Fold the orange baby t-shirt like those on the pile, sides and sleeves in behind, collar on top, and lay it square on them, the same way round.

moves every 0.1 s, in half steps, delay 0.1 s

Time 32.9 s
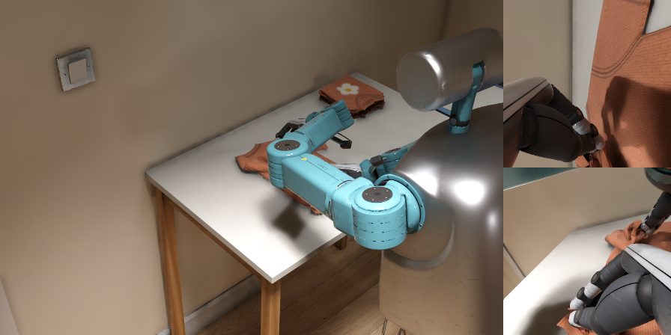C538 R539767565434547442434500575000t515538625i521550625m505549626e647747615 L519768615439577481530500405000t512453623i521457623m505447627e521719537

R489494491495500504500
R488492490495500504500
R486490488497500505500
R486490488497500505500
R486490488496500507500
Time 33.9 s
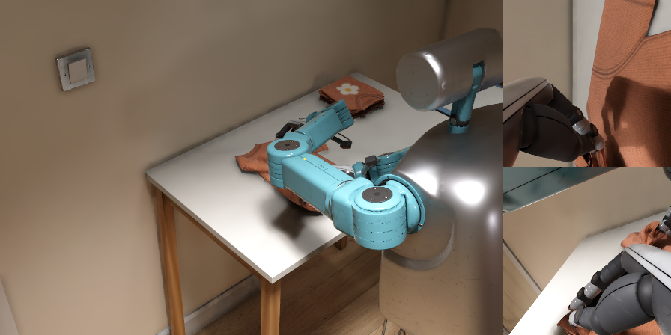C538 R533762561430537439434500575000t515538625i521550625m505549626e643752610 L519768614439577481530500405000t512453623i521457623m505447627e521719537

R496496495
R499498497499498502500
Re498496506
hold
hold
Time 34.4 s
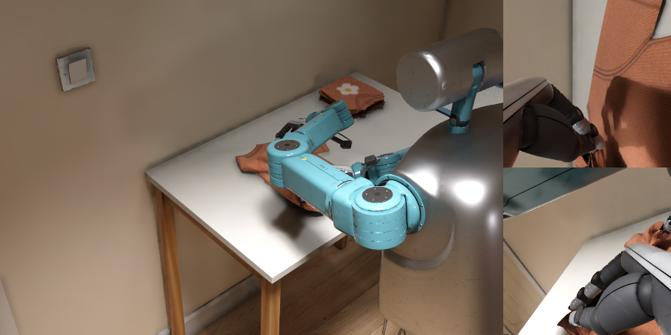C538 R531761560429534438434499575000t515538625i521550625m505549626e642753610 L519768614439577481530500405000t512453623i521457623m505447627e520719537

R501500498500500500500
R501498498
R503494499
R503490502
R507486504501500498500
R508484505
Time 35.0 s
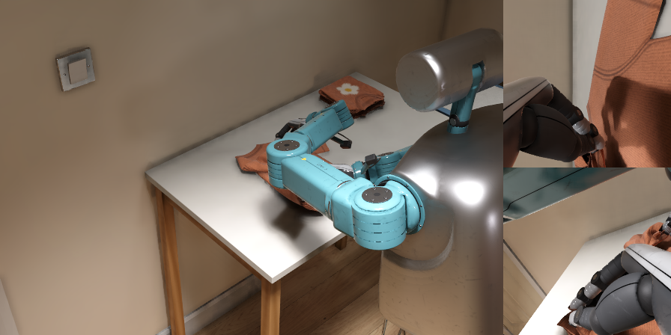C538 R532760560429534438434500575000t515538625i521550625m505549626e642752611 L519768614439577481530500405000t512453623i521457623m505447627e520719537

R510484507502500497500
R513486509
R515488510504498498500
R517492511
R520498513502500497500
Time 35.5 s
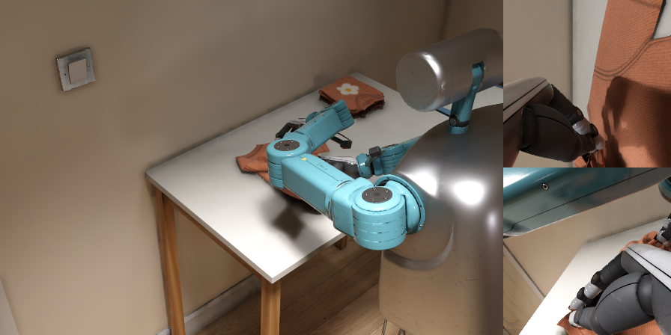C538 R534757562430536439434500576000t515538625i521550625m505549626e644749614 L519768614439577481530500405000t512453623i521457623m505447627e520719537

R525500514502500497500e525480514
R523502513502500497500
R515506510502500497500
R509512504503498495500
R506516502
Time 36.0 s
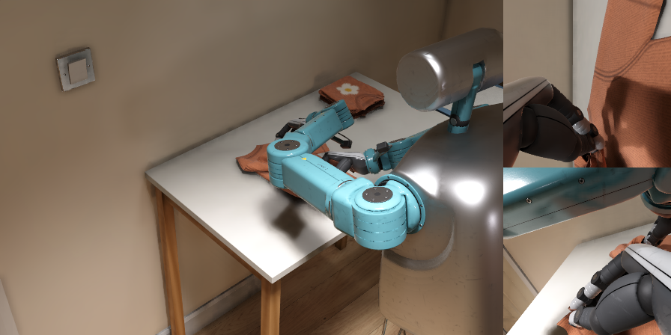C538 R540757566431540440434500575000t515538625i521550625m505549626e649745617 L519768615439577481530500405000t512453623i521457623m505447627e521719537

R503518499504500498500
R503520499
R501520498502500497500
R501520498502500497500
R501518498
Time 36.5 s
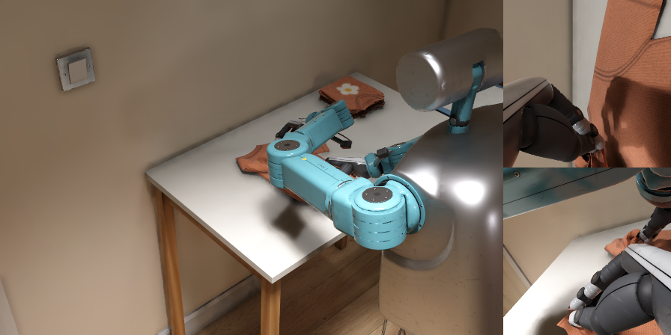C538 R541762566432544441434500575000t515538625i521550625m505549626e650746616 L519768615439577481530500405000t512453623i521457623m505447627e521719537

R501514498501500498500
R501508498
hold
hold
hold
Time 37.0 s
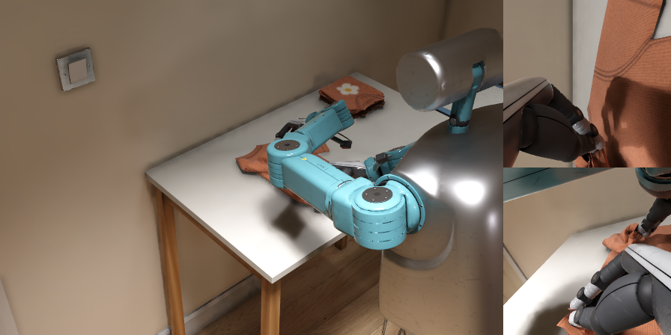C538 R541765566433545441434500575000t515538625i521550625m505549626e650747615 L519768615439577481530500405000t512453623i521457623m505447627e521719537

L501506503
L501510506
L501510506
L502508504
L502506504
hold
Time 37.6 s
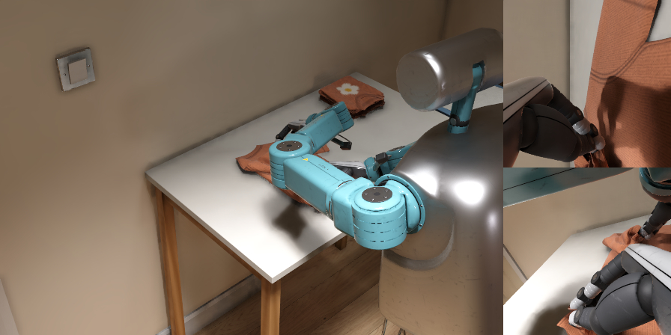C538 R541765566433545441434500575000t515538625i521550625m505549626e650747615 L519769615439577481530500405000t512453623i521457623m505447627e522720538

hold
hold
Lt507470483i498516491m500514492
Lt505492495i500495501m500500497
Lt504518501i502475504m501483500
Lt504529502i502470502m502481499
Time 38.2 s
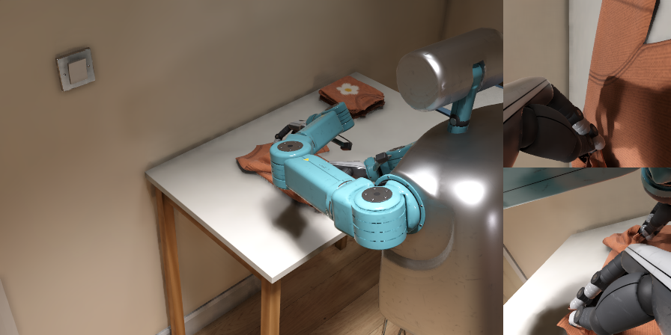C538 R541765566433545441434500575000t515538625i521550625m505549626e650747615 L519770616439577481530500405000t511452622i521456623m501446626e522720538

Lt505533503i501474502m502482499
Lt502518501i499487500m501491499
Lt500505500i499496500m501497500
hold
Lm500501500
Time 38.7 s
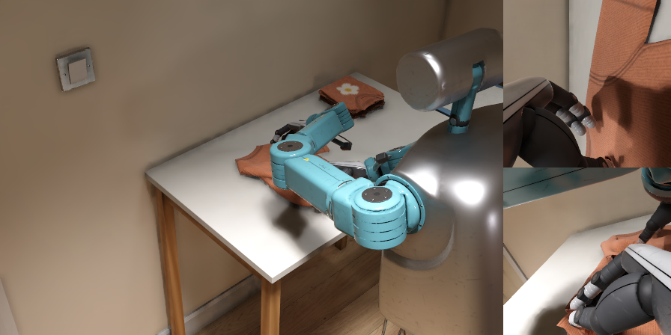C538 R541765566433545441434500575000t515538625i521550625m505549626e650747615 L519770616439577481530500405042t516482624i521426626m504425625e522720538

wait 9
L502496501
L507490504501500496500
L509484508503500492500
L509480508504500491500
L506476506503500488500
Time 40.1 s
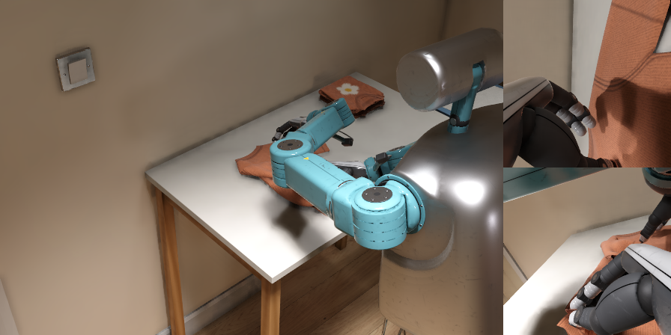C538 R541765566433545441434500575000t515538625i521550625m505549626e650747615 L521768617442579482530500405040t515481624i521426626m504425625e522720538

L501472503504502483500
L498470499506502480500
L497468493506500476500
L497466491506500476500
L493466488506502476500
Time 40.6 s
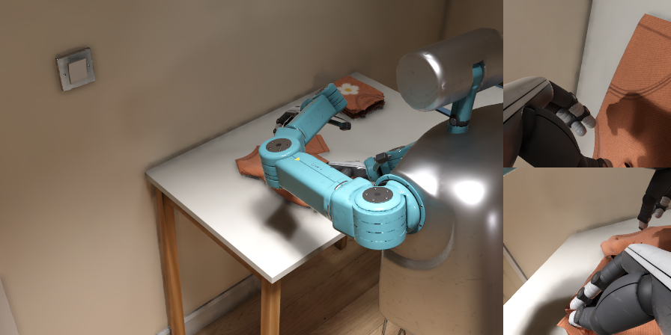C538 R541765566433545441434500575000t515538625i521550625m505549626e650747615 L521760617457589487529500404040t515481624i521426626m504425625e517717535

L490470486508502477500
L488472482507500478500
L487474480506500480500e465492473
L487478480505500482500
L487482480503500485500
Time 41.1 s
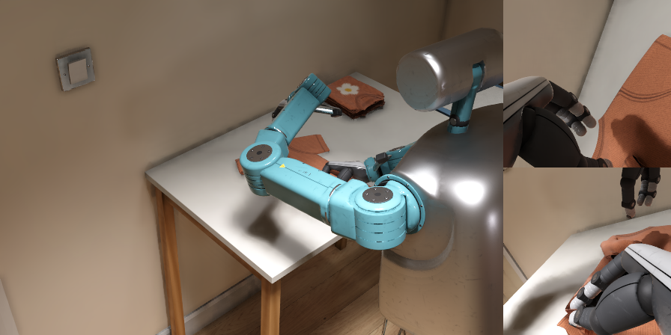C538 R541765566433545441434500575000t515538625i521550625m505549626e650747615 L520753613474596493528500404040t515481624i521426626m504425625e507716528

L488486482502500487500
L492490487501500491500
hold
hold
L500500500500500500500
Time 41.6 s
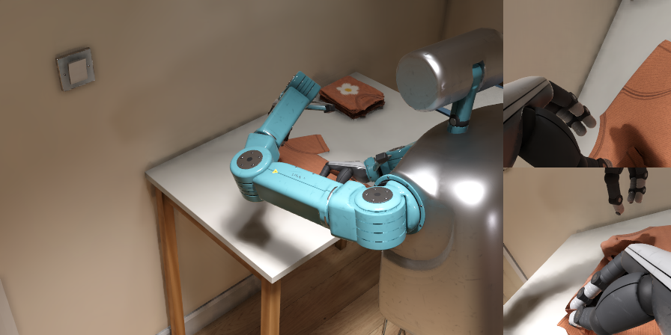C538 R541765566433545441434500575000t515538625i521550625m505549626e650747615 L518750609483598495528500404040t515481624i521426626m504425625e503716523

hold
R500502500
R502506501
R503508502
R505508503
R502506504
hold
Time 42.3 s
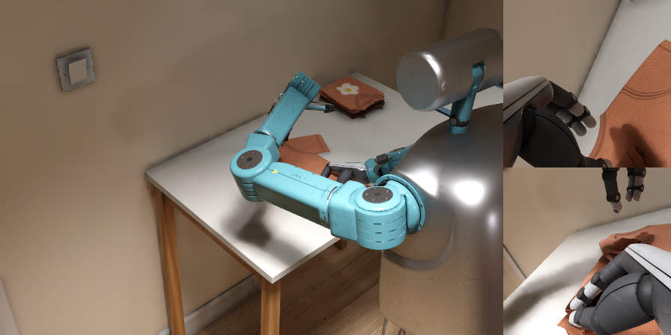C538 R542766566433545441434500575000t515538625i521550625m505549626e652748615 L518750609483598495528500404040t515481624i521426626m504425625e503716523

hold
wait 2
Rt505538480i497479488m500487492
Rt503517492i499496496m499501497
Rt501492499i500517501m499517500
Rt500482500i499520501m499520500
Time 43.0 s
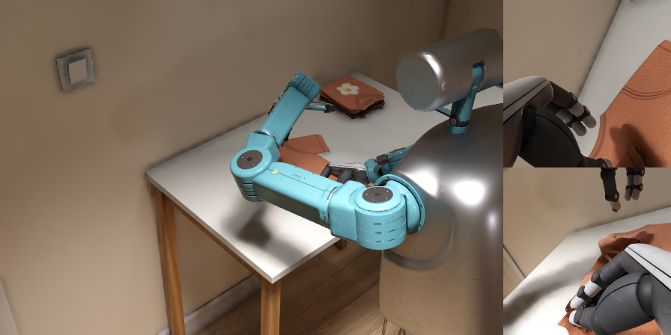C538 R542767566433545441434500575000t515538625i522551625m505551626e652748615 L518750609483598495528500404040t515481624i521426626m504425625e503716523

Rt501479500i499521500m500518499
Rt500487500i500511499m500510499
Rt500496500i500503500m500504500
hold
Rt500501500
Rt500501500i500499500
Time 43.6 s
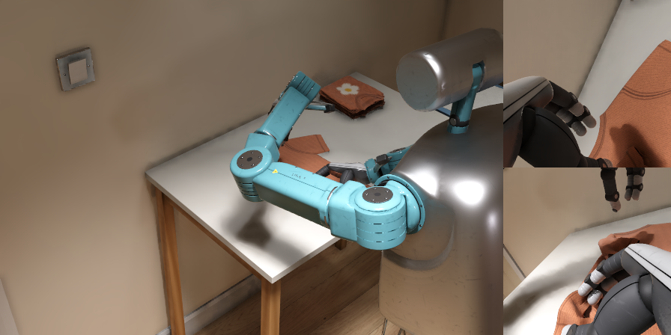C538 R542767566433545441434500575037t515520624i521573626m504573625e652748615 L518750609483598495528500404040t515481624i521426626m504425625e503716523

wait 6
R505500503
R512498508501500498500
R519494515502500497500e516478513
R523492520502500497500e521472516
R526490522505500496500
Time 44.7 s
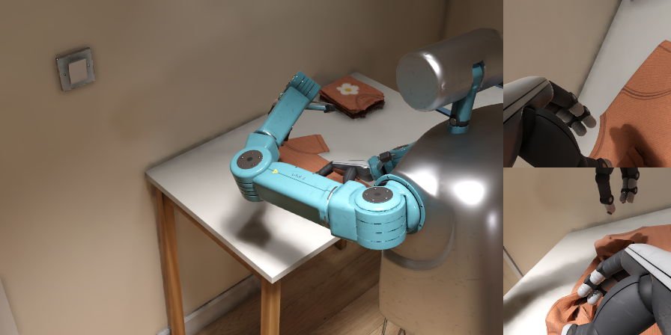C538 R545766569433547442434500575036t515521624i521572626m504573625e654746616 L518750609483598495528500404040t515481624i521426626m504425625e503716523

R526488522506500494500
R524484525508500491500
R523482527512500486500
R523478527514500483500
R524476525515500481500
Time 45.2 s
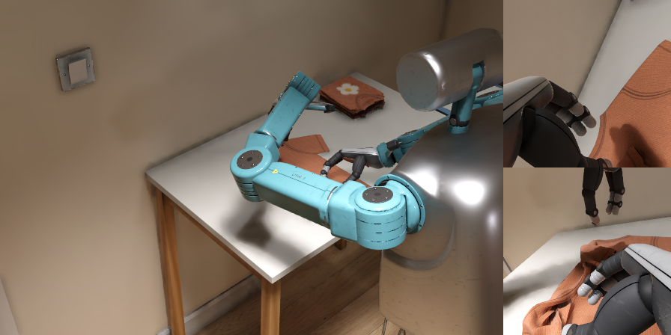C538 R552762576438557446434500575036t515521624i521572626m504573625e659736621 L518750609483598495528500404040t515481624i521426626m504425625e503716523

R522474524517500482500
R518472524516500482500e496446521
R515472522514498483500
R511472519513498484500
R508474517512500486500
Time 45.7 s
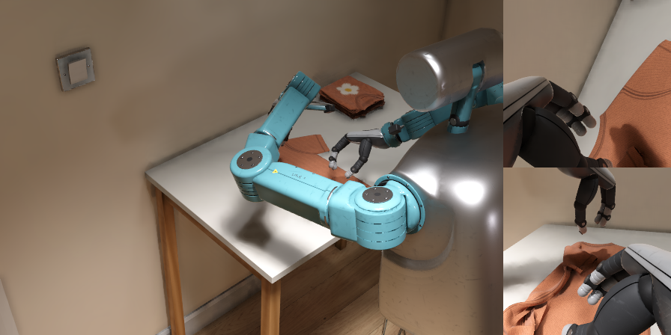C538 R557756582448573455434500575036t515521624i521572626m504573625e659723626 L518750609483598495528500404040t515481624i521426626m504425625e503716523

R505474515512500486500
R502478511509500489500
R502482508508500491500
R502488504
R500494500502500497500
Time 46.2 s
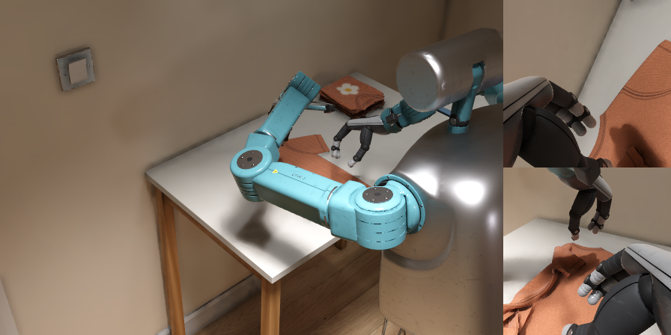C538 R559750586456581462434500575036t515521624i521572626m504573625e656715628 L518750609483598495528500404040t515481624i521426626m504425625e503716523

hold
R499500502
hold
R501500506 L499500494501502498500t500498500i500502500
R502498511501502498500 L495500485501506498500t500492499i500506499m500502500
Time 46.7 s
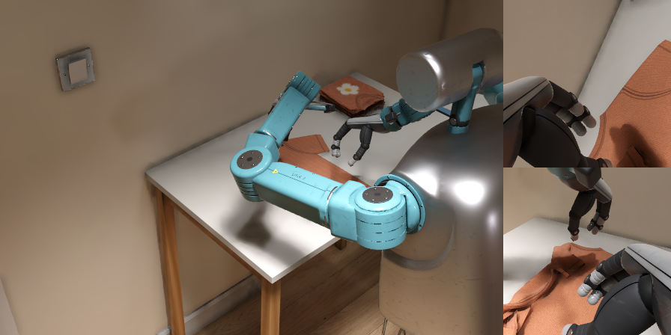C538 R559750586457582462434500575036t515521624i521572626m504573625e655714628 L518750609483598495528500404040t515481624i521426626m504425625e503716523

R504494519503502495500 L493498474502510497500t500497500i500503500m500501500
R505492525504502493500 L490498465503512495500t500492499i500505499m500503500
R506492528505504492500 L490498457505516496500t500502500i500498500m500501500
R507494533507506493500 L490496453506518494500i500497500
R506494538508504491500e509478501 L491498448504518493500
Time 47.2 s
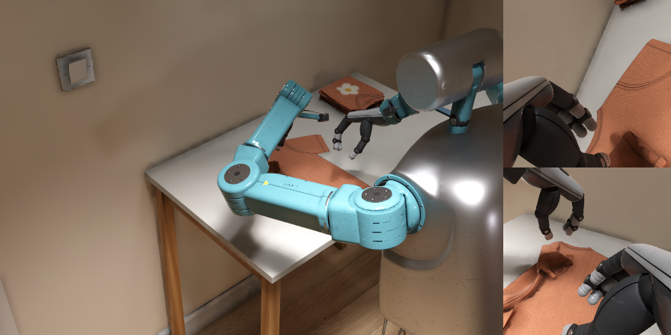C538 R560748592460585466436500577036t515521624i521572626m504573625e657711629 L516749601486599500517503401031t515475624i521430625m504428625e496718514

R507492540508504488500 L490498446504520493500
R508492543508506488500 L491498441505524492500
R506494545509506489500 L492500440505524492500
R506494549510506488500 L496500440505526492500
R505494551510506485500 L501500441507526490500
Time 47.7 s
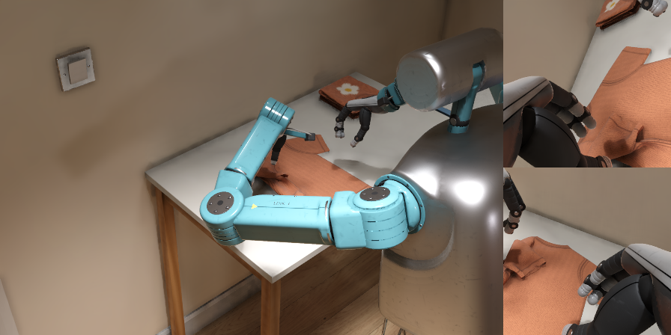C538 R562747604467591475440500580036t515521624i521572626m504573625e659706629 L514749586493599508497508400035t515478624i521428625m504428625e489721495

R503494550510508485500 L505500441507526490500
R503496550510508488500 L510500444507528490500
R502498552510508488500 L515504448508528491500
R500500550510510485500 L518510447511528490500
R498500547510512485500e475484502 L518516450514528490500
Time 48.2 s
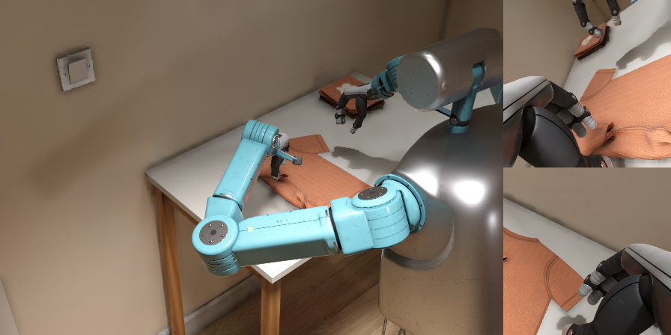C538 R563746618478596485446500584036t515521624i521572626m504573625e658703629 L517749571504599516472517405035t515478624i521428625m504428625e486723476

R498502547509512487500e477484502 L519522453515528491500
R496504546507512486500 L520526455514526493500
R498504544507512486500 L517532459513524492500
R496504538508510488500 L515534462513522492500e511502454
R496504536507510490500 L515532467512520493500
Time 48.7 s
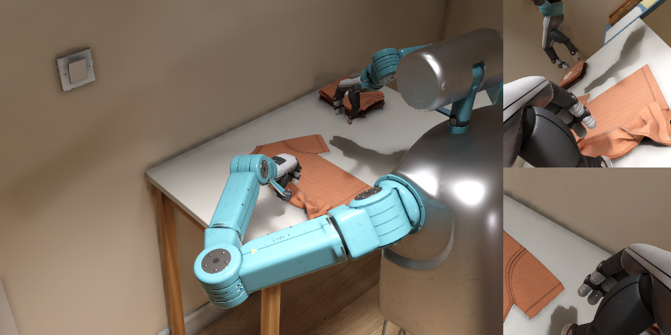C538 R563747630489599493454501589036t515521624i521572626m504573625e651700629 L522755560516595526454530417035t515478624i521428625m504428625e488726459

R495504533507510490500 L515530469509518494500
R495506530504508491500 L513528473508516496500
R495504523503506492500 L511524476508514496500
R497504519504506493500 L509520479507512497500
R498502513 L506514487504510498500
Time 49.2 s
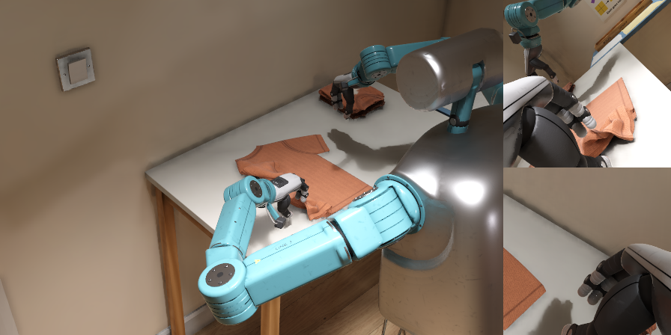C538 R562748639498600499462501592036t515521624i521572626m504573625e646700629 L527763552526591532443541429035t515478624i521428625m504428625e491727451

R498502506501502498500 L503508495
hold
L500500500
hold
L500502500t500503500i500498500m500498500
L501504503503500499500
L503508507504502498500
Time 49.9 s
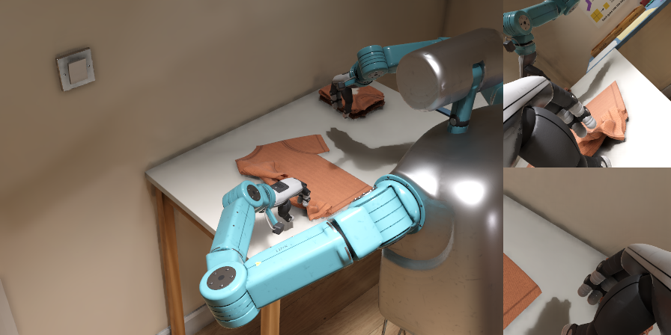C538 R562749640500600500463500593036t515521624i521572626m504573625e644700629 L527764550528591532441542431036t515479624i521427625m504427625e492728450

L504510508503502495500
L508512510506502494500
L508512513506502494500
L510512514506504494500
L513512516506504494500
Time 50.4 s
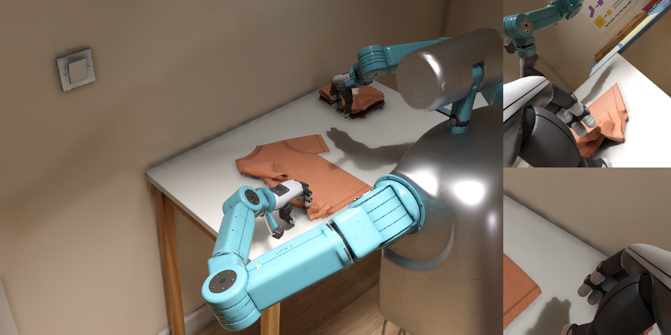C538 R562749640499600500463500593036t515521624i521572626m504573625e644700629 L529767553532588536441548434040t515481624i521426625m504426625e493732451

L515510517507504493500
L517506518506504494500
L517504518505502496500
L518504519
L520504518
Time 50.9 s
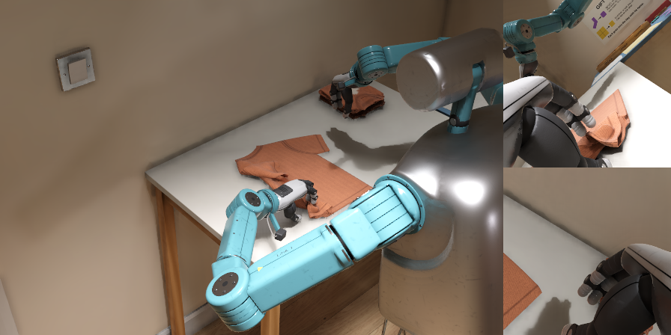C538 R562749640499600500463500593036t515521624i521572626m504573625e644700629 L533769558537584539442554439040t515481624i521426625m504426625e494738456

L518502516
L516500515
L513500513
L509500508
L505500503
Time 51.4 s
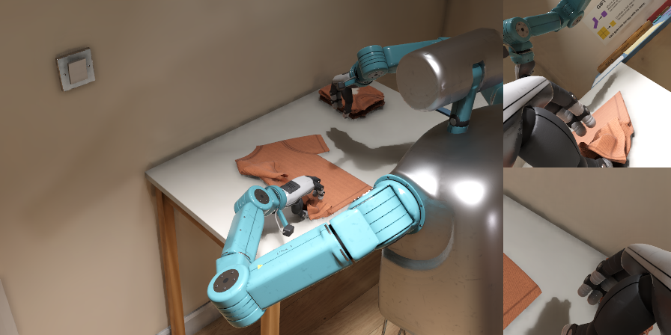C538 R562749640499600500463500593036t515521624i521572626m504573625e644700629 L538770562538584539442554439040t515481624i521426625m504426625e495741460

hold
hold
hold
L498500499t500495500i500505500m500505500
L497500498
L496500495i500505500m500505500e495492497
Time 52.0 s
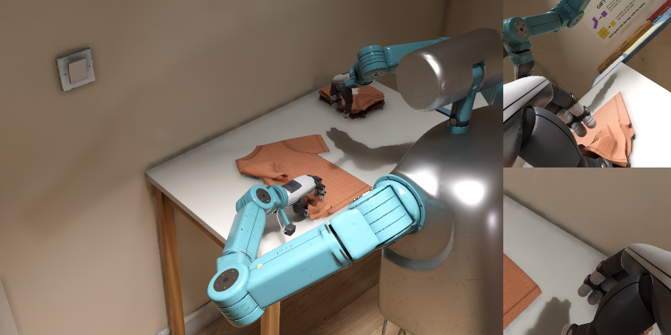C538 R562749640499600500463500593036t515521624i521572626m504573625e644700629 L538770563538584539442554439038t515480624i521427625m504427625e495741461

L496500495t500496500i500505500m500505500
L495498497i500505500m500505500
L497498498t500497500i500505500m500505500
L497500498t500497500i500505500m500505500
L495500497t500496500i500505500m500505500
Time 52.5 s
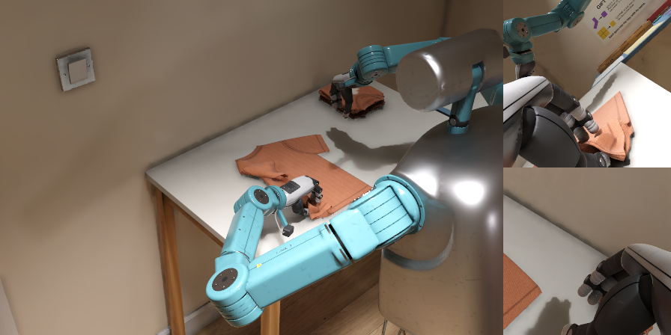C538 R562749640499600500463500593036t515521624i521572626m504573625e644700629 L537769562538584539442554439023t515474624i521436625m504436625e494739460

L495500497i500505500m500505500
L497500498t500496500i500505500m500505500
L497500498t500496500i500505500m500505500
L496500495t500496500i500505500m500505500
L496500495t500496500i500505500m500505500
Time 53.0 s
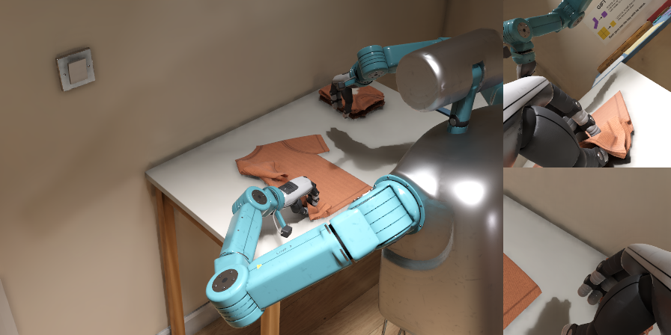C538 R562749640499600500463500593036t515521624i521572626m504573625e644700629 L536769561538584540442555439009t515468624i521443626m504444625e494739459

L498500496t500496500i500506500m500505500
L498500499t500496500i500506499m500505499
Lt500496500i500506498m500506499
Lt500495500m500505500
Lt500494500
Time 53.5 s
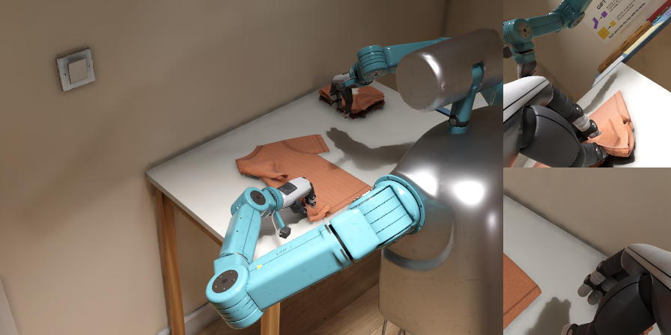C538 R562749640499600500463500593036t515521624i521572626m504573625e644700629 L535769560537584539442554439000t515464625i522450625m504451625e494739458

Lt500496500i499502500m500501500
Lt501483494i498510497m500506497
Lt503468485i497521490m501511493
Lt506458477i496528485m502515491
hold
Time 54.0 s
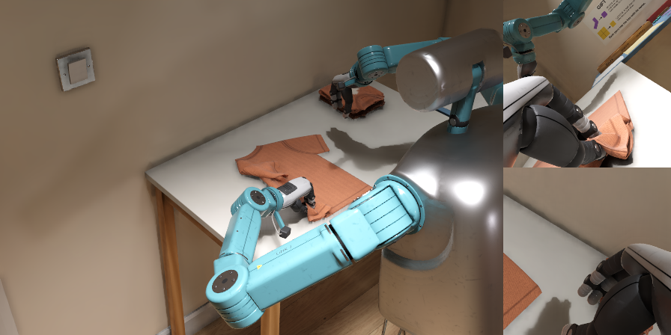C538 R562749640499600500463500593036t515521624i521572626m504573625e644700629 L535769560538584539442554439000t515463625i521450625m504454625e494739458

hold
hold
L498498496498502503500t505458477i496527485m502511493
L496494492495502504500
L494492491493502507500
L492492490492502509500
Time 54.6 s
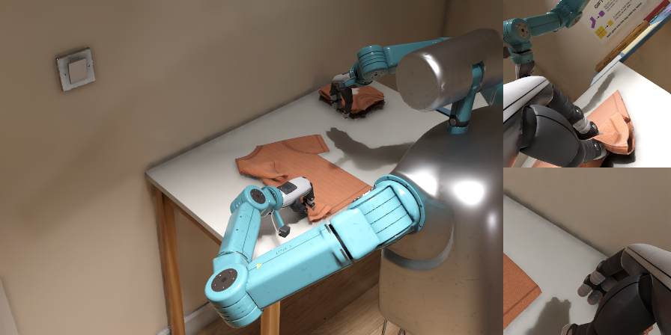C538 R562749640499600500463500593036t515521624i521572626m504573625e644700629 L535769560537585538441553439000t515463625i521451625m504455625e493738458

L493492488489504510500
L493492488488504511500
L492492490485504516500
L494492491484502518500
L496494492484502518500
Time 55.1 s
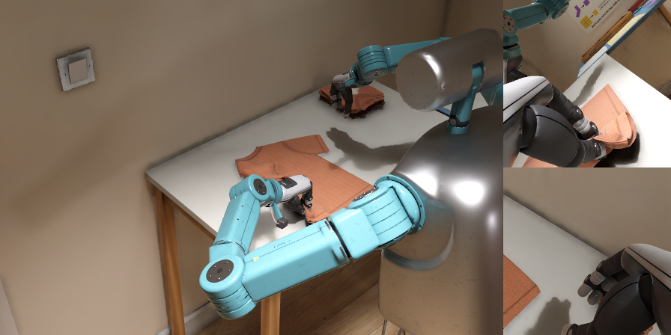C538 R562749640499600500463500593036t515521624i521572626m504573625e644700629 L533767556528592527434539436000t515463625i521451625m504455625e491732459

L496496495485502516500
L498496496487502513500
L498496496492500509500
L498498499497500505500
hold
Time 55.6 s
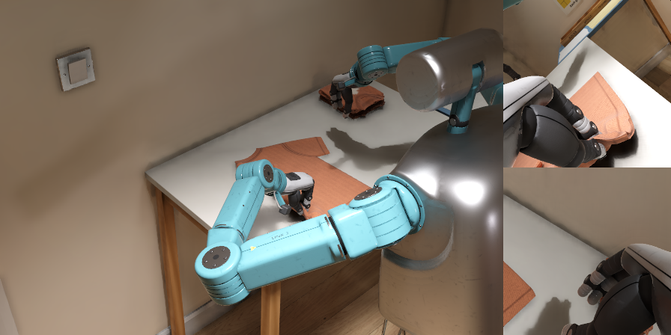C538 R562749640500600500463500593036t515521624i521572626m504573625e644700629 L531766554516598515429522433000t515462625i521451625m504455625e488729464

hold
hold
L502500501495500504500
L503500502489500510500
L503498502486500515500
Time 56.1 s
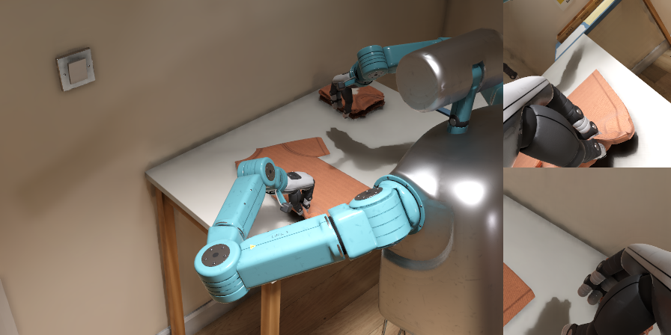C538 R562749640499600500463500593036t515521624i521572626m504573625e644700629 L531766554514598513429519433000t515462625i521451625m504455625e488728465

L502498504486500517500
L506498506482500520500
L507500507479500522500e494482556
L506500509477500523500
L506500509476500525500
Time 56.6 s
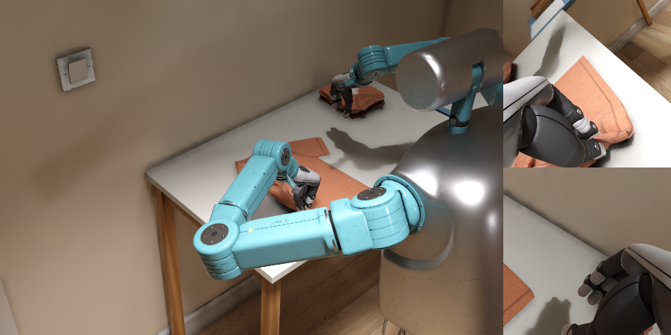C538 R562749640500600500463500593036t515521624i521572626m504573625e644700629 L532766555498600498427497431000t515462625i521450625m504455625e487726476

L508500510475500527500
L510500511476500525500
L511502512476500525500i496528484
L513502513478500526500
L513502513478500526500
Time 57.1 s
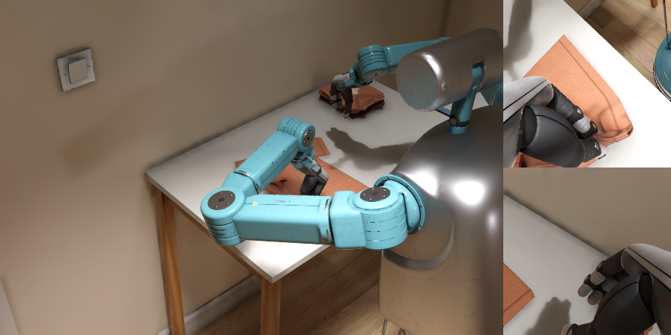C538 R562749640500600500463500593036t515521624i521572626m504573625e644700629 L533766557473593474433462436000t515462625i522450626m504455625e489721495

L513504513476500525500
L515506514477500523500
L515506514480502523500
L513506513482502520500
L511508512484500518500
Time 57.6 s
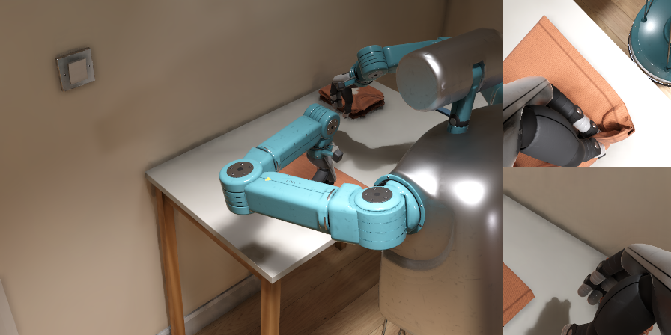C538 R562749640500600500463500593036t515521624i521572626m504573625e644700629 L536767560453577457444436447000t516461625i522449626m504455625e497718514

L512508510485500516500
L512508510487500516500e530480539
L511508509488500514500e527474535
L509508508490500512500e525480528
L507508507492500509500
